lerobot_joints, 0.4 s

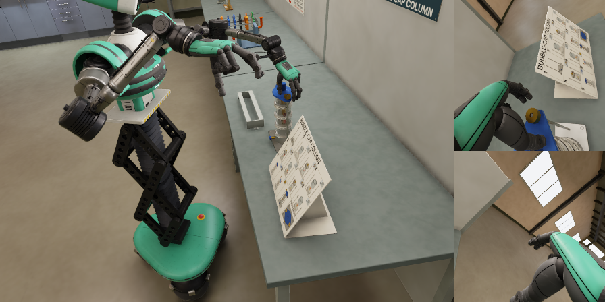R joints 75 70 -40 105 47 -74 29, 553 -405 1398, 47 -25 -85, 86 -8 50, 96, tips 15 -10 123, 24 103 125, 6 103 125, -10 40 66, -22 39 59. L joints 75 45 -78 83 79 -53 -1, 590 162 1078, 1 0 -100, -80 60 0, 70, tips 16 -5 125, 24 -90 126, 6 -90 125, -10 -40 64, -21 -39 58. Torso joints 406. Base. Camera 765 -1127 1740, -28 76 -58, 96 27 -11
{"right_j1.pos": 74.9, "right_j2.pos": 69.9, "right_j3.pos": -39.7, "right_j4.pos": 105.3, "right_j5.pos": 47.4, "right_j6.pos": -74.5, "right_j7.pos": 29.0, "right_grip.pos": 100, "right_thumb_x.pos": 15.3, "right_thumb_y.pos": -9.5, "right_thumb_z.pos": 123.5, "right_index_x.pos": 23.7, "right_index_y.pos": 103.5, "right_index_z.pos": 125.0, "right_middle_x.pos": 6.1, "right_middle_y.pos": 103.4, "right_middle_z.pos": 125.1, "right_ring_x.pos": -9.8, "right_ring_y.pos": 40.2, "right_ring_z.pos": 65.7, "right_little_x.pos": -21.7, "right_little_y.pos": 38.9, "right_little_z.pos": 59.5, "left_j1.pos": 75.4, "left_j2.pos": 45.2, "left_j3.pos": -77.7, "left_j4.pos": 82.8, "left_j5.pos": 79.2, "left_j6.pos": -52.9, "left_j7.pos": -0.6, "left_grip.pos": 73, "left_thumb_x.pos": 16.3, "left_thumb_y.pos": -4.6, "left_thumb_z.pos": 124.7, "left_index_x.pos": 23.6, "left_index_y.pos": -89.6, "left_index_z.pos": 125.6, "left_middle_x.pos": 6.4, "left_middle_y.pos": -90.2, "left_middle_z.pos": 125.1, "left_ring_x.pos": -9.6, "left_ring_y.pos": -40.0, "left_ring_z.pos": 64.2, "left_little_x.pos": -21.2, "left_little_y.pos": -39.0, "left_little_z.pos": 58.0, "t1.pos": 406.0, "forward.pos": 0.0, "left.pos": 0.0, "turn_left.pos": 0.0}

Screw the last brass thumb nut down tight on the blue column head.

{"right_j1.pos": 74.9, "right_j2.pos": 69.9, "right_j3.pos": -39.7, "right_j4.pos": 105.3, "right_j5.pos": 47.3, "right_j6.pos": -74.5, "right_j7.pos": 29.0, "right_grip.pos": 100, "right_thumb_x.pos": 15.4, "right_thumb_y.pos": -9.5, "right_thumb_z.pos": 123.8, "right_index_x.pos": 23.7, "right_index_y.pos": 103.4, "right_index_z.pos": 125.0, "right_middle_x.pos": 6.0, "right_middle_y.pos": 103.3, "right_middle_z.pos": 125.1, "right_ring_x.pos": -9.9, "right_ring_y.pos": 40.2, "right_ring_z.pos": 65.8, "right_little_x.pos": -21.4, "right_little_y.pos": 38.9, "right_little_z.pos": 59.5, "left_j1.pos": 75.5, "left_j2.pos": 45.3, "left_j3.pos": -77.5, "left_j4.pos": 82.9, "left_j5.pos": 79.3, "left_j6.pos": -53.2, "left_j7.pos": -0.5, "left_grip.pos": 73, "left_thumb_x.pos": 15.7, "left_thumb_y.pos": -3.9, "left_thumb_z.pos": 124.9, "left_index_x.pos": 23.5, "left_index_y.pos": -90.0, "left_index_z.pos": 125.5, "left_middle_x.pos": 6.6, "left_middle_y.pos": -89.8, "left_middle_z.pos": 125.5, "left_ring_x.pos": -9.7, "left_ring_y.pos": -40.1, "left_ring_z.pos": 65.8, "left_little_x.pos": -21.2, "left_little_y.pos": -39.0, "left_little_z.pos": 60.0, "t1.pos": 406.0, "forward.pos": 0.0, "left.pos": 0.2, "turn_left.pos": 0.0}
